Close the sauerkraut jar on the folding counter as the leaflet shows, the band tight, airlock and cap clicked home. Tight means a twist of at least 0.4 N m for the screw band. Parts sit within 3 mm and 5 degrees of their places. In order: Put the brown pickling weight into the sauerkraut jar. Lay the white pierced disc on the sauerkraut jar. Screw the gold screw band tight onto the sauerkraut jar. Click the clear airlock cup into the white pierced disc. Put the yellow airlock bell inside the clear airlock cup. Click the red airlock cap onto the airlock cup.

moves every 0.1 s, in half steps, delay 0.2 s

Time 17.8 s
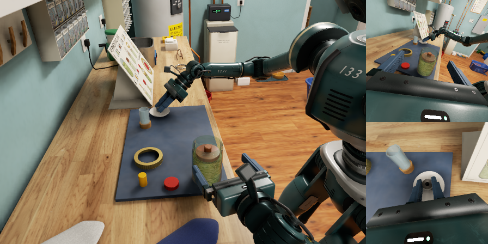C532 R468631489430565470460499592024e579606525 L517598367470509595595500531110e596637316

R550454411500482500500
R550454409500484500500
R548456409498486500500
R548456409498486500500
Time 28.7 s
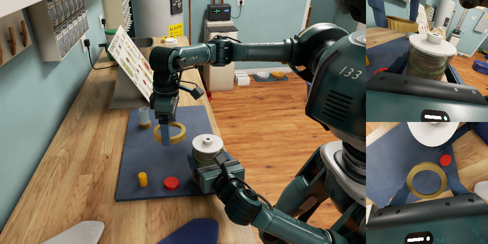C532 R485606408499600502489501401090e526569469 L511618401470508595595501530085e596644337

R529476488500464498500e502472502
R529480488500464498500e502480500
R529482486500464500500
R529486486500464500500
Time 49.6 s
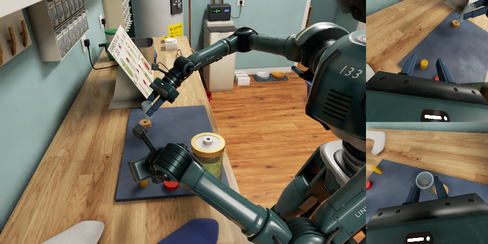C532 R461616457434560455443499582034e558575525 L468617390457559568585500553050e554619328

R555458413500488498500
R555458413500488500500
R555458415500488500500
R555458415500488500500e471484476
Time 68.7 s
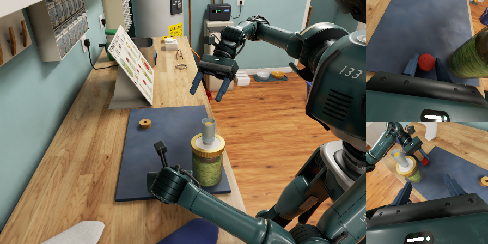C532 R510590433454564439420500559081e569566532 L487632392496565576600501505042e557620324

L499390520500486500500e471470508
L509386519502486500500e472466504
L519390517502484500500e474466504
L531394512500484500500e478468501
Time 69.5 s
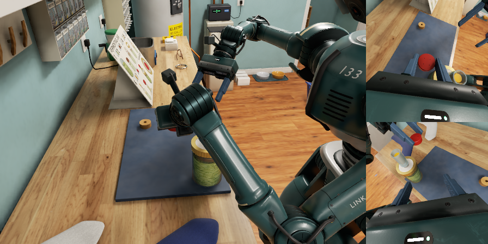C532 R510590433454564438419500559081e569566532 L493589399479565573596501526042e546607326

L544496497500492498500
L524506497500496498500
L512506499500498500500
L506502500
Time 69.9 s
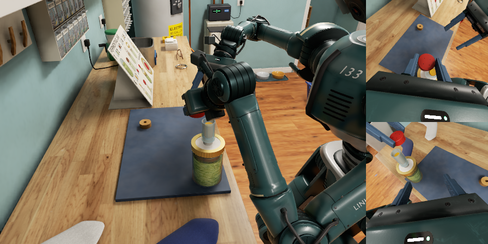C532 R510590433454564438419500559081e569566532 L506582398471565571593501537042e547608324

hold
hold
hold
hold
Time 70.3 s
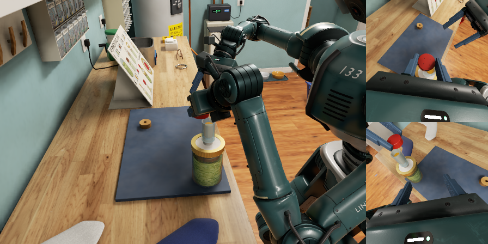C532 R510590433454564439420500559081e569566532 L507582398471565570593501538042e548609323

L510502499
L518504499
L520506499
L518508501500500498500
L514510501
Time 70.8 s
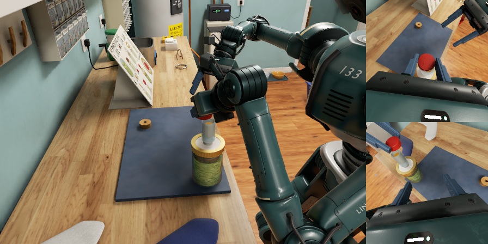C532 R510590433454564439419500559081e569566532 L510583398471565570593501538042e549610323

L510510501
L506510498
L504510498
L502510500
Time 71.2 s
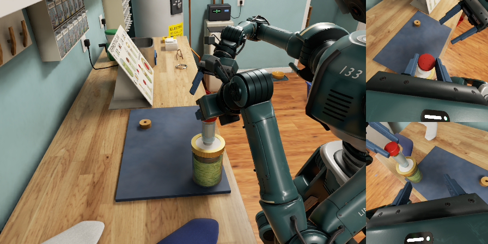C532 R510590433454564439420500559081e569566532 L513585398471565570593500538042e550611322

L500510500
L500512500
L500512500
L500512500
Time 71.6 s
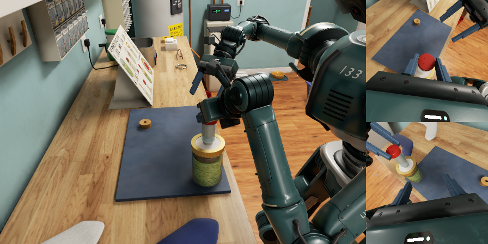C532 R510590433454564439420500559081e569566532 L513587398471565570593500538042e552613322

hold
L500514500
hold
hold
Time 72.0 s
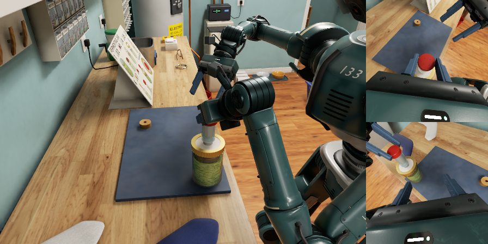C532 R510590433454564438419500559081e569566532 L513588398470564571593501538042e553614321

hold
hold
L500500500500500500490
L502504500
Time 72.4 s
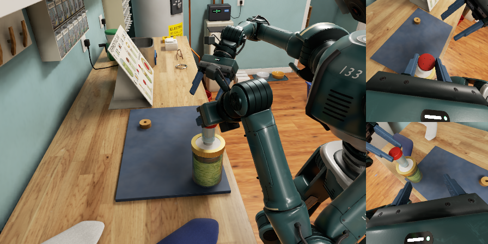C532 R510590433454564439420500559081e569566532 L513589398471565570593500538042e553614321

L502510500
L502514500
L500518500
L500524500
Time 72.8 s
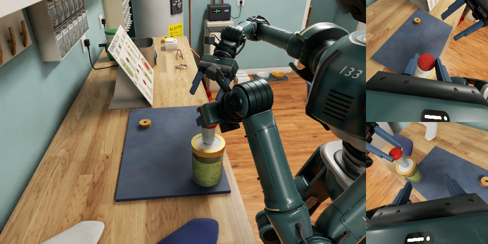C532 R510590433454564439420500559081e569566532 L513589398470564571592501538042e553614321

L502528500498500498500
L502532500
L502536500
L498502500500500500500
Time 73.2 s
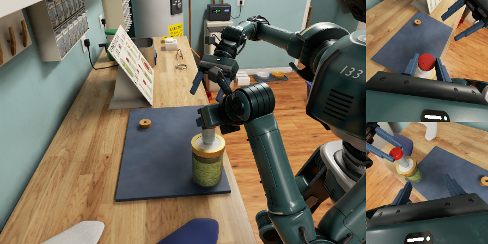C532 R510590433454564438419500559081e569566532 L513590398469562572592502539042e555616320

hold
hold
hold
hold
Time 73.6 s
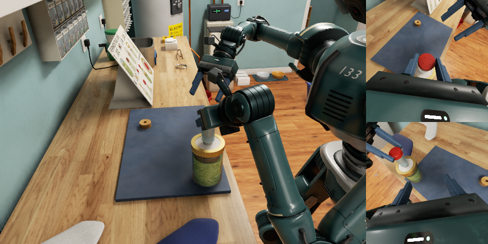C532 R510590433454564439420500559081e569566532 L513590398469562572592501539042e555616320

hold
L500498500
L500496500
L500494500
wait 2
L502500500500500500500
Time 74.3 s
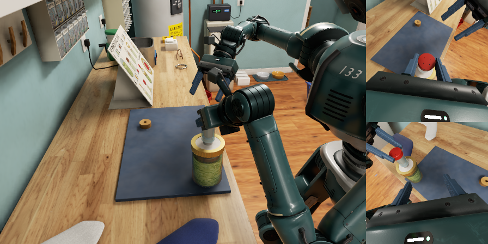C532 R510590433454564439420500559081e569566532 L512590398469562572592501539042e555616320

hold
hold
L500500500
hold
hold
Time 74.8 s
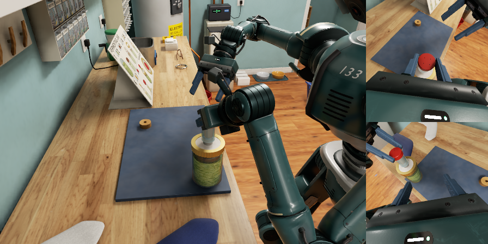C532 R510590433454564439419500559081e569566532 L512590398469562572592501539042e555616320

hold
hold
L500500500500500500517
hold
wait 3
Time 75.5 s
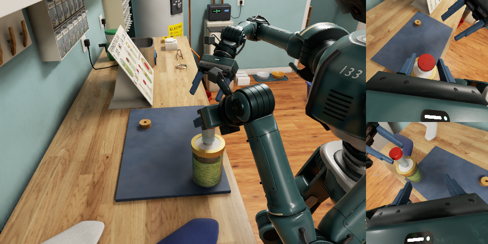C532 R510590433454564439420500559081e569566532 L512590398469562572592502539058e555616320

L500488498
L500470496500500500521
L500464472500496500500
L502472438500490500500
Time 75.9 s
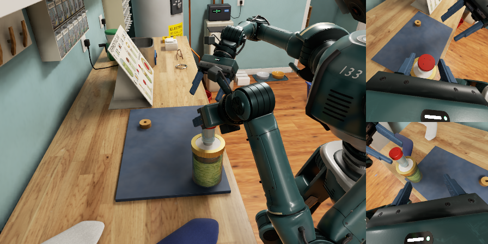C532 R510590433454564439420500559081e569566532 L513588397469562572592501539059e555615320

L504486410500486498500
L504500396498486498500e542504442
L502508396498486498500e549508445
L502510404498486498500e551508451
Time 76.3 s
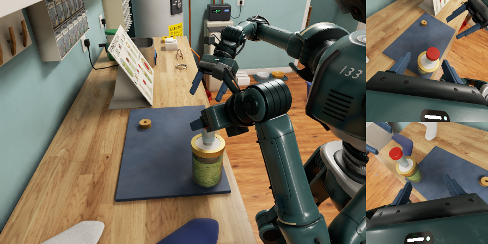C532 R510590433454564438419500559081e569566532 L513584383464562569589501546080e556612313

L503508426498490498500e543500459
L503506452498494498500e530494466
L500502474498496500500e522490471
L499502486e516488475
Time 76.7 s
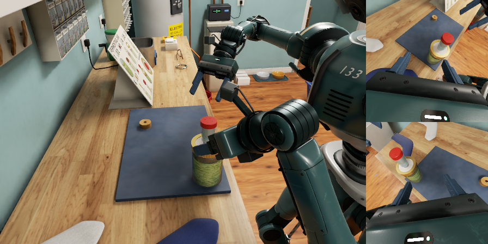C532 R510590433454564438419500559081e569566532 L513585365459564565585500553080e566613302

L500500492500498500500e511490483
hold
hold
hold
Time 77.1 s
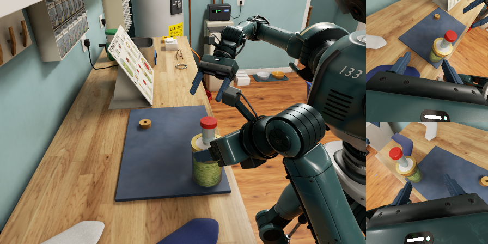C532 R510590433454564439420500559081e569566532 L513585362458564564584500555080e570611297

L500500500
hold
hold
hold
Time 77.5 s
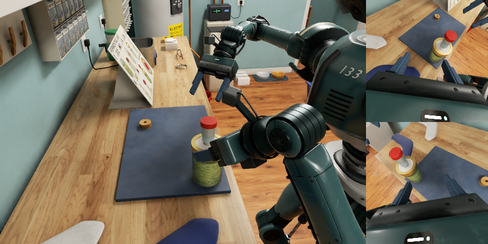C532 R510590433454564439420500559081e569566532 L513585362458564564584500555080e570611297

hold
hold
hold
hold
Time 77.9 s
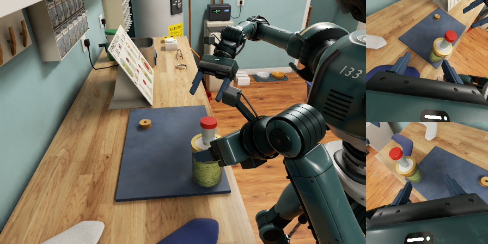C532 R510590433454564439420500559081e569566532 L513586362458564564584500555080e570611297

done
